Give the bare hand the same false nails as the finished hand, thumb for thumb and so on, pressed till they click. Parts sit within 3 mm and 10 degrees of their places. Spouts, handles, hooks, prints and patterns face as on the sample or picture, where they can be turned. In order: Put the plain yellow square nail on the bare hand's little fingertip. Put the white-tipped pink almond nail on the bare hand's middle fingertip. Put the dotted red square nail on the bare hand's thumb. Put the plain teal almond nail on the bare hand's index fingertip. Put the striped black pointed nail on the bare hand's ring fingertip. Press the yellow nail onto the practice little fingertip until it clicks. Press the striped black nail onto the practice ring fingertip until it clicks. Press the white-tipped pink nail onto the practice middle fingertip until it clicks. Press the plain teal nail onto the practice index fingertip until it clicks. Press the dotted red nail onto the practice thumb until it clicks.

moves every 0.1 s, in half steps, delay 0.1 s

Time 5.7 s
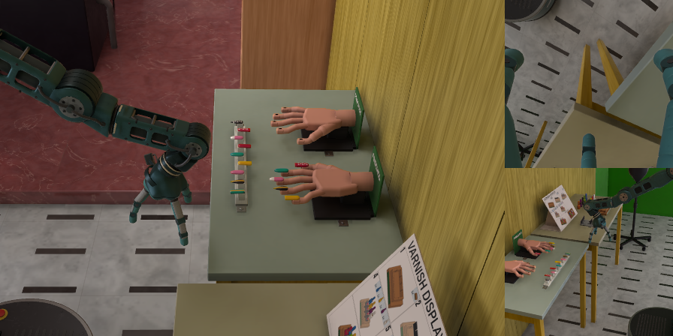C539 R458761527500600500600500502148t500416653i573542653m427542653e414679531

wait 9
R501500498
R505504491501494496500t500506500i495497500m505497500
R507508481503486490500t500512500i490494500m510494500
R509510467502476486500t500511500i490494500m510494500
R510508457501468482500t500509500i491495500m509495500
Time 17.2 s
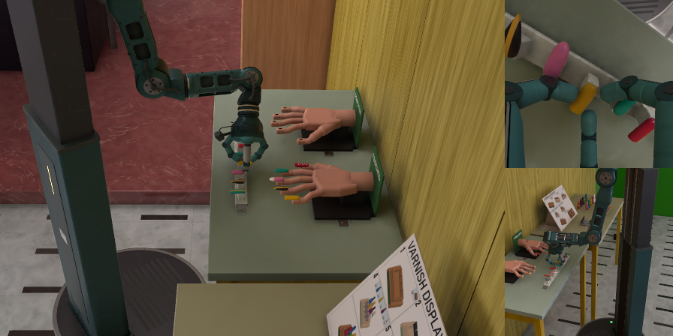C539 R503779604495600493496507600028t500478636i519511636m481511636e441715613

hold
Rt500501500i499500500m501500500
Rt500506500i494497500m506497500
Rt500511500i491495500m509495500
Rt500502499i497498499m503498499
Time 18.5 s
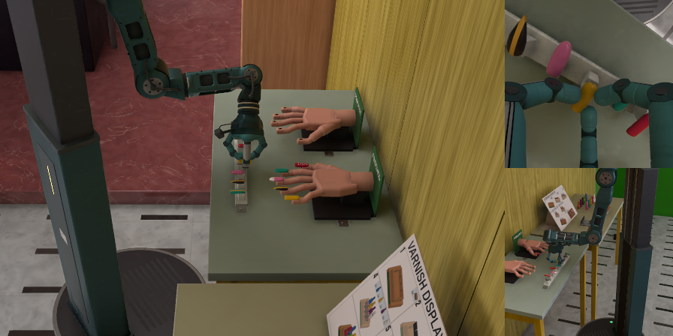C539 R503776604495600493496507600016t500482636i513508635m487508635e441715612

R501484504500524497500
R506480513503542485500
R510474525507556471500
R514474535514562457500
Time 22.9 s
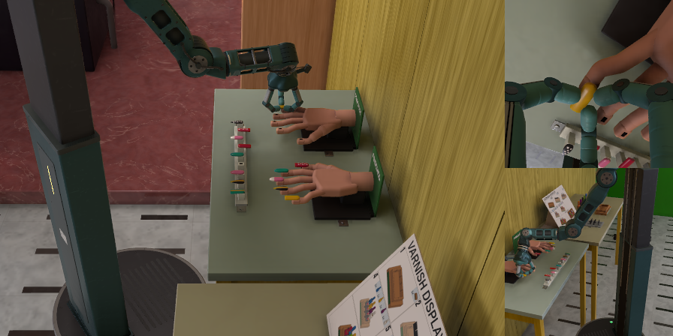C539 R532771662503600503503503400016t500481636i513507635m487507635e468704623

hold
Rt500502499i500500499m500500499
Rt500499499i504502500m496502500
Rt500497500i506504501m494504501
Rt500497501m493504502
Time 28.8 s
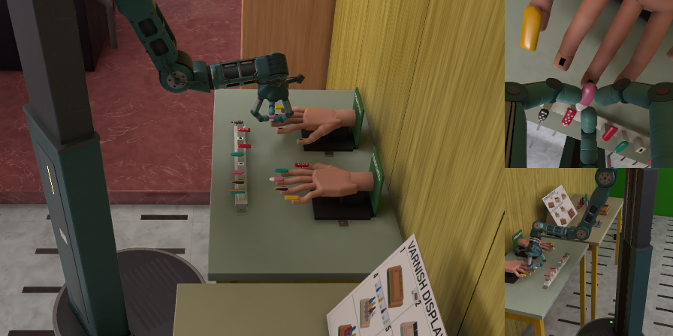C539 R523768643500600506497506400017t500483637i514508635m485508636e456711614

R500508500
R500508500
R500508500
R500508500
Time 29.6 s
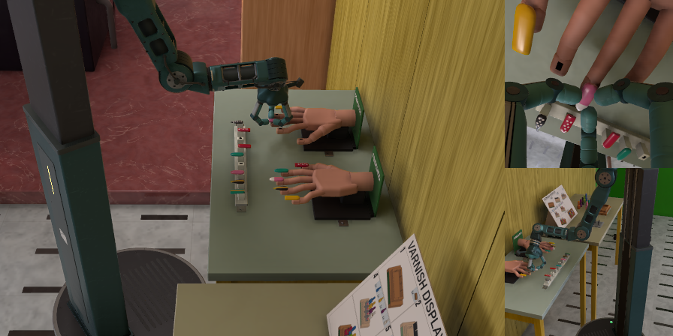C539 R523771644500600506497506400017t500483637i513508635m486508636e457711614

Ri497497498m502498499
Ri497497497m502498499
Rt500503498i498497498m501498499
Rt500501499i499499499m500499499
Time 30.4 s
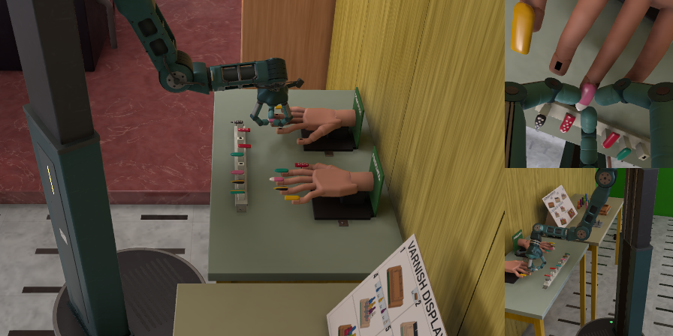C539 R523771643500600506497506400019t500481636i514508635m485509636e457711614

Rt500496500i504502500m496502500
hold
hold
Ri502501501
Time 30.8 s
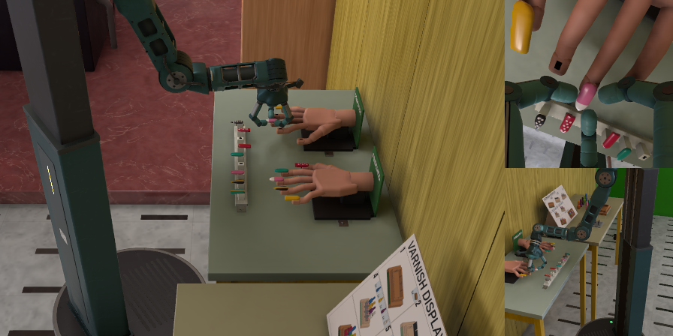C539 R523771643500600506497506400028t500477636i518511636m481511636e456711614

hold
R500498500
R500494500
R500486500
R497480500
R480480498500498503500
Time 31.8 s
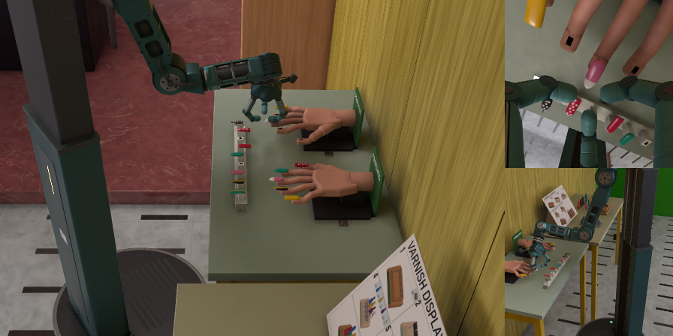C539 R513767642498600506499506400028t500477636i519511636m481511636e447714612

R444548495501496504500
R463544497
R480532498
R494522499
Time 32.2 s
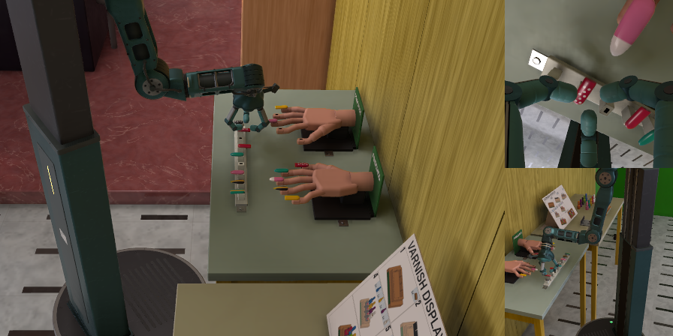C539 R503776641495600507501507400028t500477636i519511636m481511636e440715611

R497518500
R500512500
R500506500
hold
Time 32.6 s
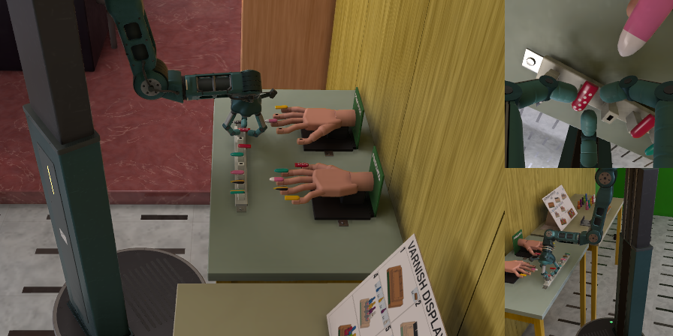C539 R502779641495600507501507400028t500477636i519511636m481511636e440715611

hold
Rt500503500i498499500m502499500
R500500500t500509500i493496500m507496500
Rt500501500i499500500m501500500
Rt500501499i497498498m503499498
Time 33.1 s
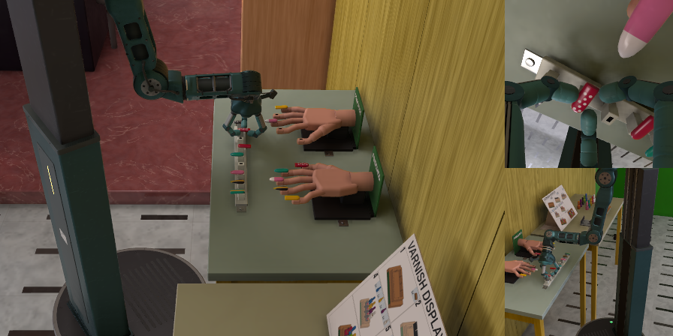C539 R503779642495600507501507400021t500481637i516510637m484509636e440715611

Rt500501498i497498497
R500500500t500504498m503498498
R500498500
R500494500
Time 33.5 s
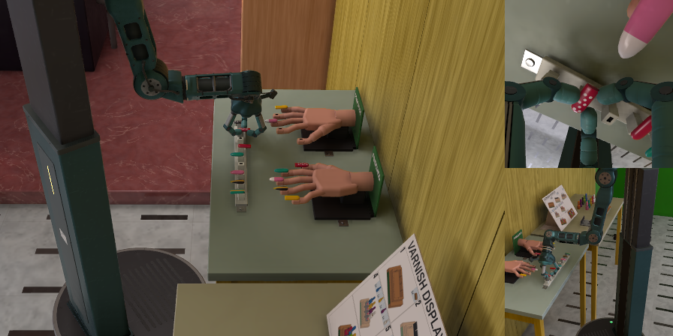C539 R503779642495600507501507400020t500481636i516509635m485508635e440715611

R500488500i497498499
R500484500
R500480500500498500500
R500482497500484500500
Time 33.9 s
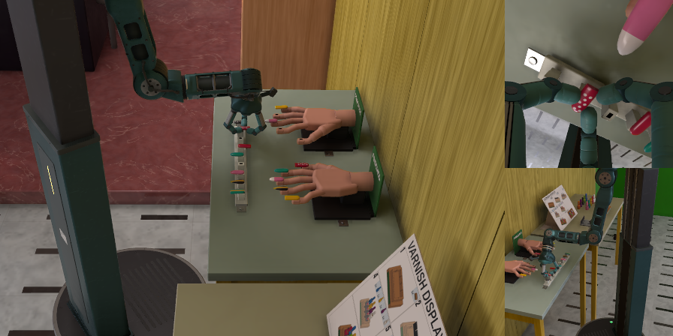C539 R503777642495600507501507400019t500481636i515509636m486508635e440715611

R502484496502468499500t500504498m502498499
R501482492503446497500
R497476487502430493500
R488474479501428476500
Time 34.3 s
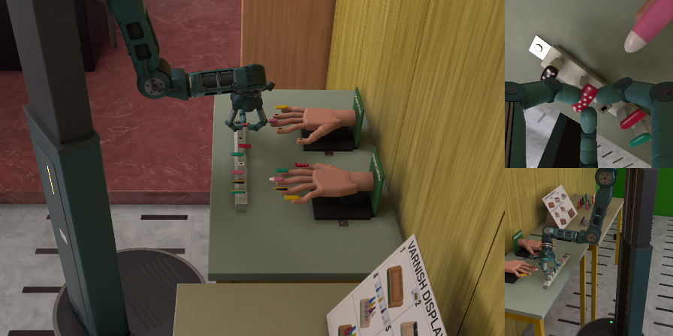C539 R502773640495600507529508405018t500482636i515509636m486508635e445714612

R480474473501434455500
R477478469498438444500
R483482473492438444500
R495486478485436447500
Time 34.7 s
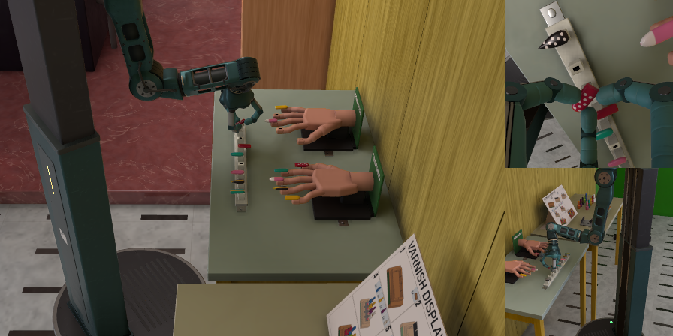C539 R500768635523597509569490428018t500482636i515509636m486508635e431716610

R504490483477434454500
R515494487472430460500
R522496489469428469500
R529494491466426474500
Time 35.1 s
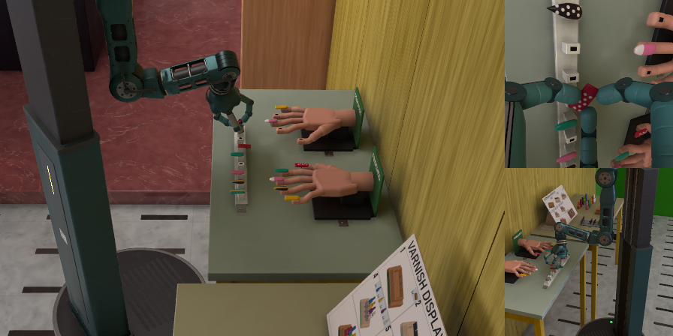C539 R502766631548587512586457472018t500482636i515509636m486508635e425716609

R535494495464426478500
R540496495460426483500
R547498497460426489500
R556498498459426498500
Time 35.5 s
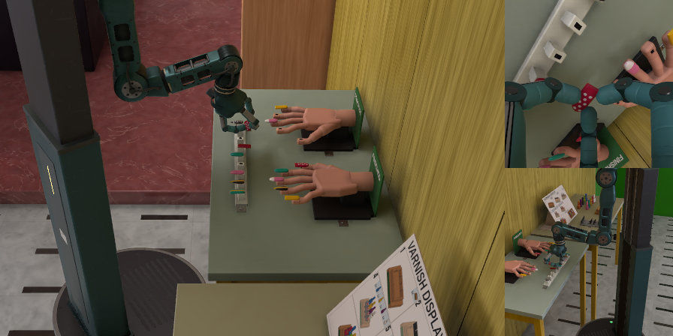C539 R509765630552584517578445530018t500482636i515509636m486508635e431716611

R563498497460426508500
R571498498458430519500
R575500500460434528500i498497499m502497498
R571500501468446534500i498497499m502497498
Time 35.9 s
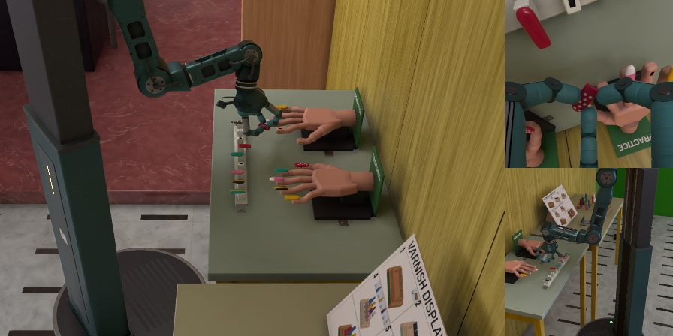C539 R522765629537592515553466578018t500482636i515509636m486508635e451712617

R563500497475458539500i498497499m502497498
R557502497479464541500i498497499m502497499
R554504497482460535500i498497499m502497499
R550504495486456530500i498497498m502497498
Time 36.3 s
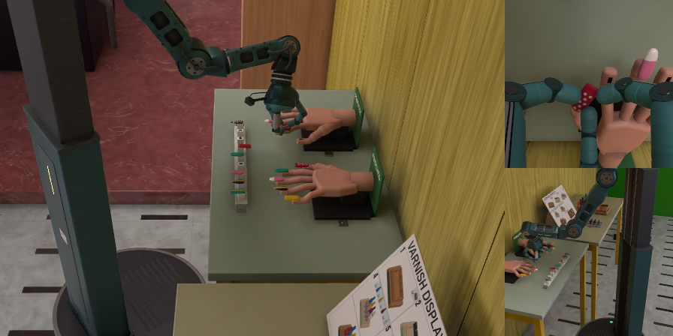C539 R535765629507600506531493595018t500482636i515509636m486508635e476699624

R539504494491456520500i498497498m502497498
R523504496495462509500i498497498m502497498
R509506498498474501500i498497499m502497498
R502504499i498497499m502497498
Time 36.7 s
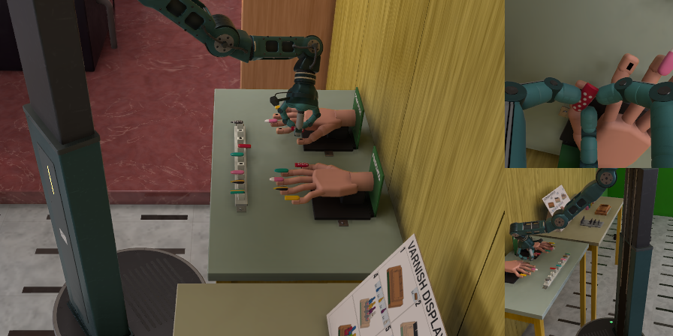C539 R542766628494600500502500600018t500482636i515509636m486508635e485691627

R499502498502496499500i499497499m502497498
Ri498497499m502497498
R500500500500500500500i498497499m502497498
R501504502499500498500i498497499m502497498
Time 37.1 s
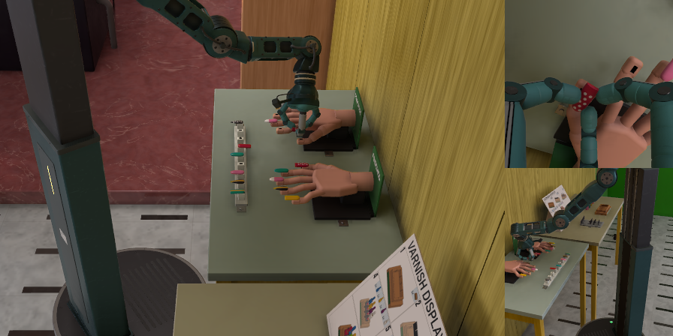C539 R542766627494600500499500600018t500482636i515509636m486508635e484692627

R501512502495498497500i498497498m502497498
R500518500493498495500i498497498m501497498
R500520500i498497498m501497498
R500518500i499497499m501497498
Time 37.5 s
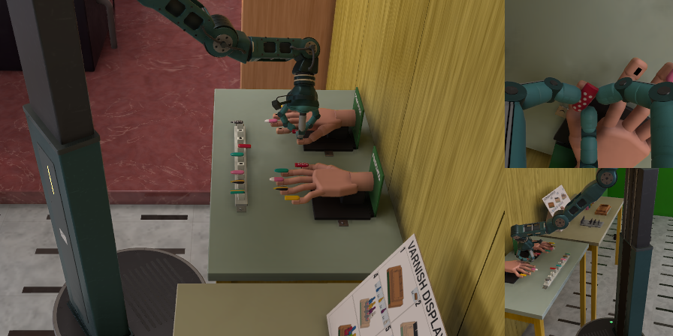C539 R542769627496600497498503600018t500482636i515509636m486508635e484691628

R500514500i499497499m502497499
R500512500i499497499m502497499
R500510500500500503500i499497499m502497499
R501506502i499497499m501497498
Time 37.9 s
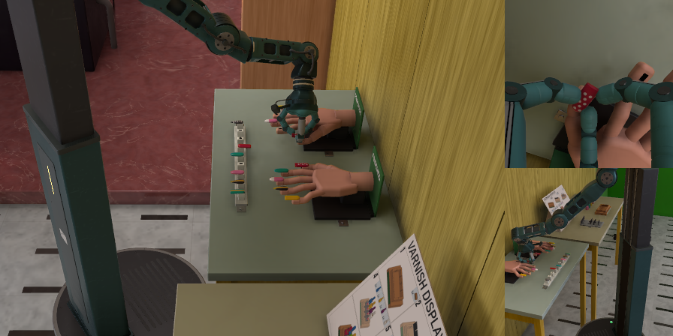C539 R542772627496600497498503600018t500482636i515509636m486508635e486689629

R500506500500500503500i499497498m501497498
R500506500i498497499m501497499
R500506500501500502500i498497498m501497499
Ri498497499m501497499
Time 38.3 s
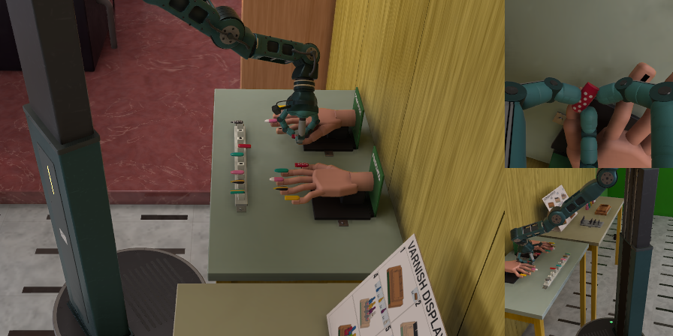C539 R542773627495600496498503600018t500482636i515509636m486508634e489686629

Ri499497499m501497499
Ri497498498m502499499
hold
hold
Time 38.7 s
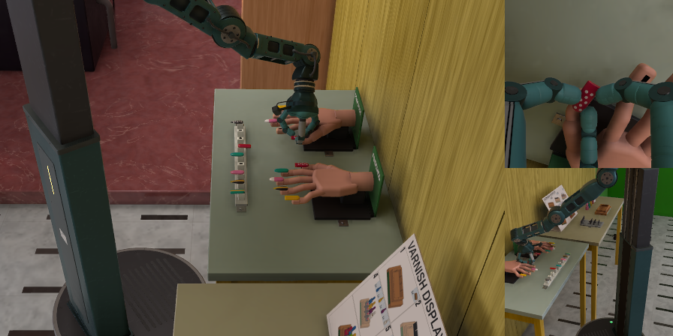C539 R542773628494600497497503600018t500482636i515509636m486508635e489685629

R502502499506502501500t500502499
R502502499511502501500t500500499i500500499m499501500
R500502497516500500500t500497500i503502500m496503501
R500502497517500499500t500496501i504502501m495503502
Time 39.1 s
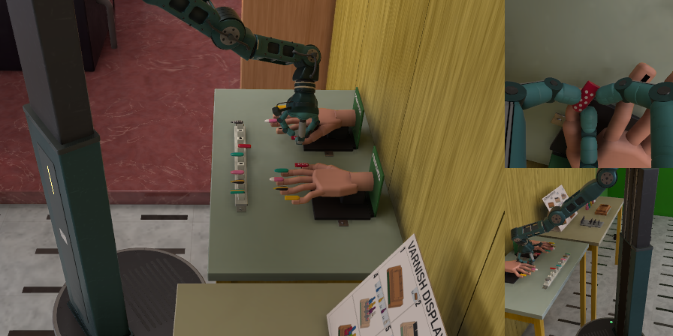C539 R542773628494600502498498600018t500481635i515509636m486508635e487689627

R500500497516500500500i505503501m495503502
Ri503502501
R500498500503500500500i501501500
R500494503
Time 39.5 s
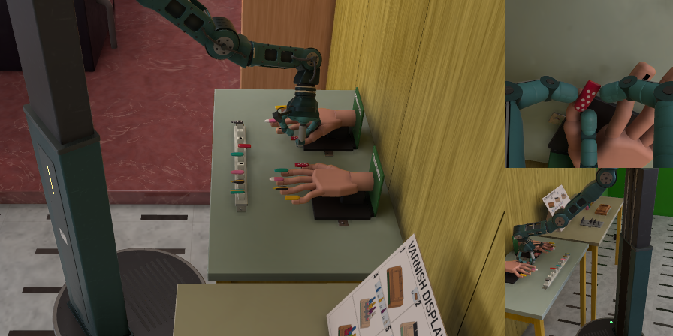C539 R542773627494599511498489599028t500478636i520511637m481511637e485691624

R498486501
R498480501497500500500
R500474500493500501500
R497472500489500499500
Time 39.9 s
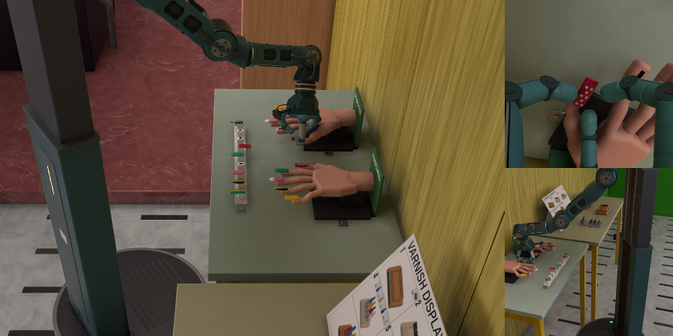C539 R542770628494599509498490600029t500478636i519511637m481511637e483693624

R479476494490498498500
R453486487492498496500
R427492478495498497500
R410498473496498495500
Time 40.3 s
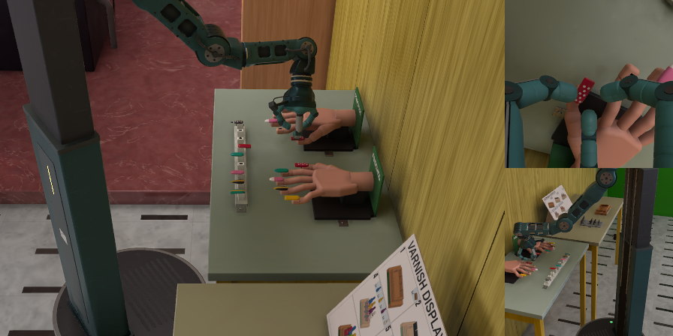C539 R538766626495600503497496600029t500478636i519511637m480511637e477698624

R405506470496498495500
R405514470496498495500
R406522471497498497500
R410528473497498497500
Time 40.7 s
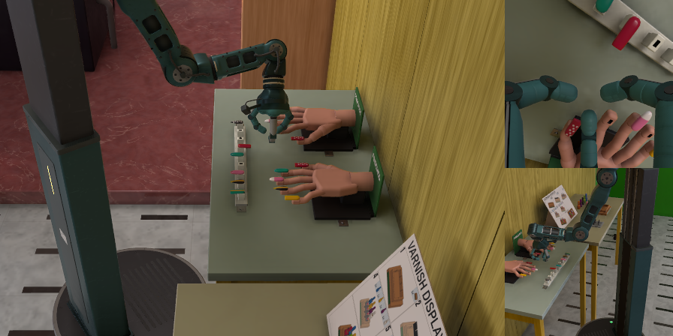C539 R517767620500600500495500600029t500478636i519511637m480511637e450713617

R419534474496498498500
R427538478496498498500
R448534484
R470526491499498498500
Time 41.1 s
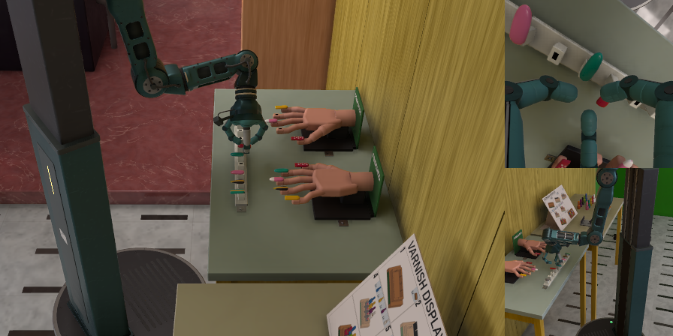C539 R500774614502600498494502600029t500478636i519511637m480511637e435716612

R487520497
R497518500
R500512500
R502508499
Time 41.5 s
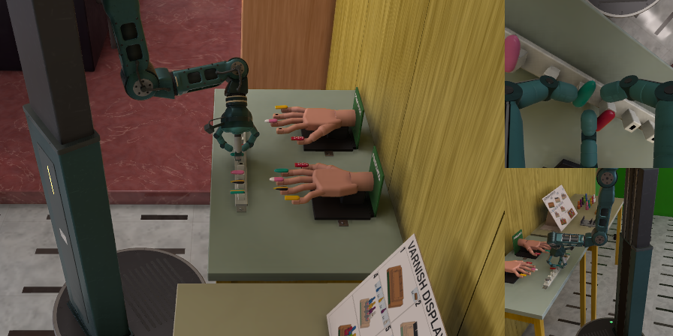C539 R498778614502600498493502600029t500478636i519511637m480511637e433716612

hold
hold
hold
Rt500506500i495497500m505497500
Rt500511500i490494500m510494500
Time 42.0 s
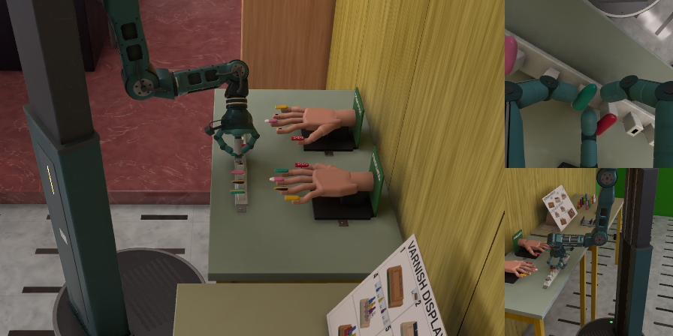C539 R498779614502600498493502600028t500478636i519511637m481511637e433716612

Rt500502499i497499498m503498498
Rt500502498i497498497m503498497
Rt500501496
Rt500505498i496498498m503498498
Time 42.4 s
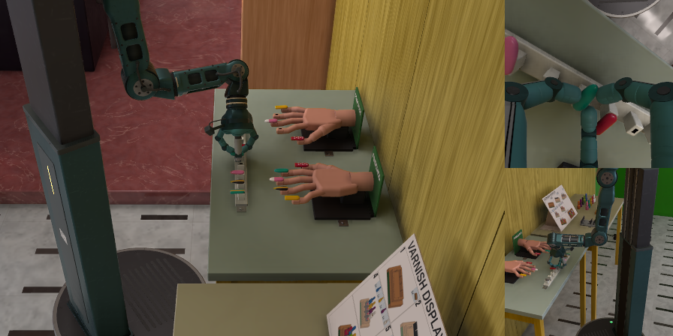C539 R498779614502600498493502600018t500482636i515509635m486508635e433716612

R498496501
R498490501i497498499m502499500
R501486502t500504498
R501482502i498498499
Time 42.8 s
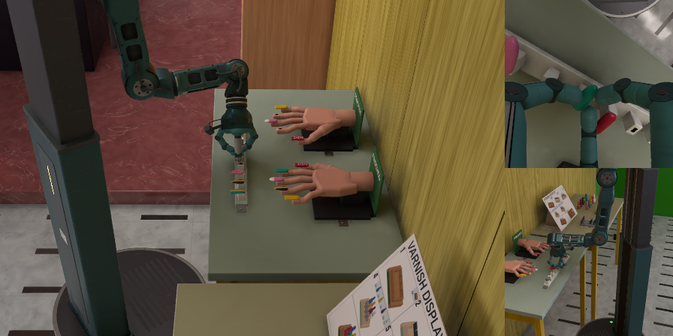C539 R498778614502600498493502600016t500483636i514508635m487508635e433716612

R504476505i498498499
R509468508
R528460521
R550452539499500498500
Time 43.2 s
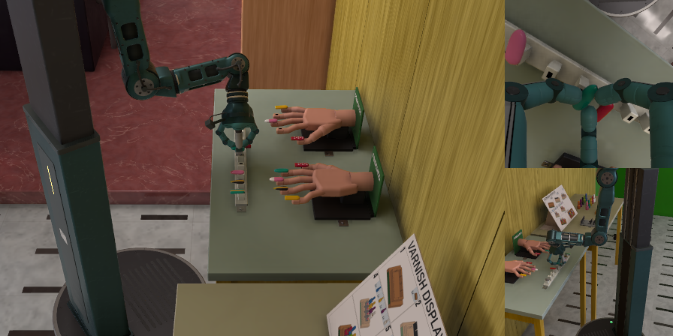C539 R499772615502600498493502600016t500483636i514508636m487508636e436716613

R567458553499498498500
R579470561
R581484563
R581494563
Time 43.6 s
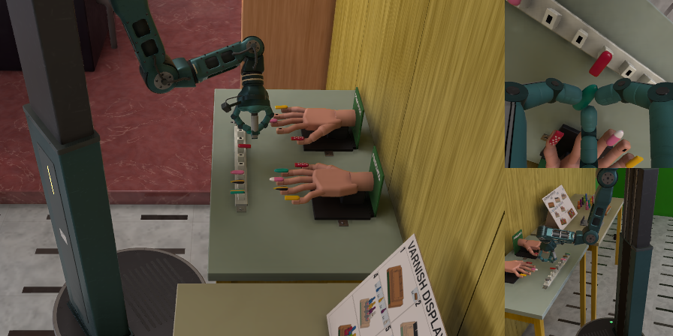C539 R514765626503600497492503600016t500483636i514508636m487508636e452712621

R569502555502502499500i498497498m501498499
R550508539i498497498m501498499
R528508524i498497498m501498499
R510504510t500504497i498497499m501498499
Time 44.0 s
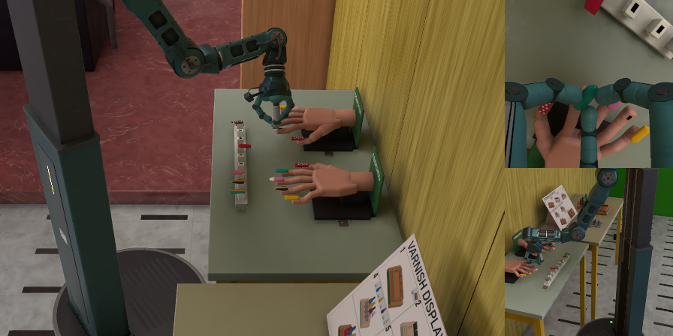C539 R526765636503600497493503600016t500483636i514508636m487508636e464705627

Ri499497499m501498499
R499500498i499497499m501498499
Ri498497498m501498499
R500504500i498497498m501498499
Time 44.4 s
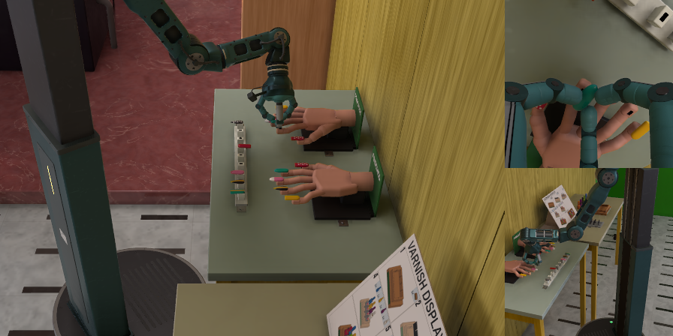C539 R527766637503600498493503600016t500483636i514508636m487508636e464705627

R500512500500498500500i498497498m501498499
R500518500i499497498m501498499
R499516498500498500500i499497498m501498499
R500510500i499497499m501498500
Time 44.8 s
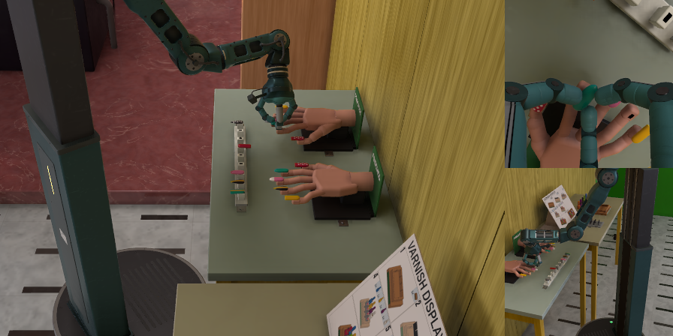C539 R527768637503600498492503600016t500483636i514508635m487508636e464705627

R500508500i499497499m501498499
R500508500i499497499m501498499
R500508500i499497499m500498499
R500506500i499497499m500498500
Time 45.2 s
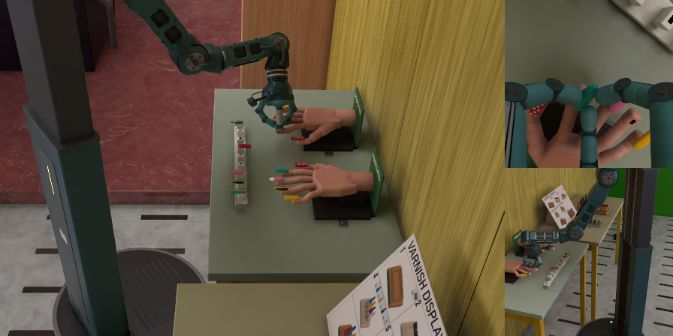C539 R527770637504600498492502600016t500483636i514508636m487508636e464705627

R500508500i499497499m500498500
Ri498497498m500498500
Ri498497498m501498499
Ri498497498m500498499
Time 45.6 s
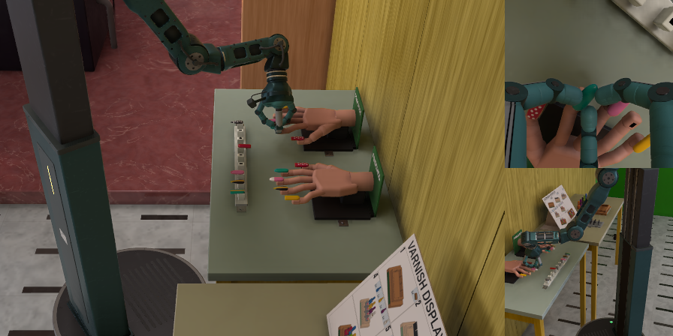C539 R527771637503600498492503600016t500483635i514508636m487508636e464705628

Ri498497498m500498499
Ri498497498m500498499
Rt500502499i499498499m500499500
Rt500500501i500500501
Rt500499500i501501500m499501500
Rt500498500i502501500m498501500
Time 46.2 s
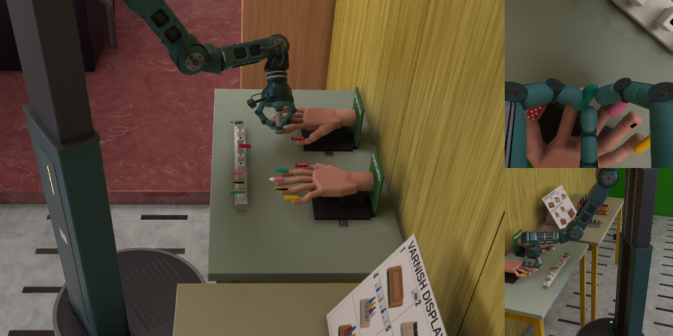C539 R527771637503600498492502600017t500483636i514508636m486508636e464705628

Rt500497500i503501500m497502500
Rt500496500i503502500m497502500
Rm497502500
Rt500498500i502501500m497502500
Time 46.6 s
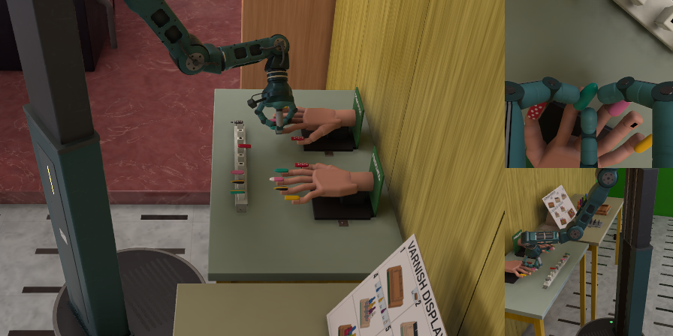C539 R527771637504600498492502600025t500479636i518510636m483510636e464705628

hold
Rt500499501
hold
R500498500
R500492500i501500500
R498484501
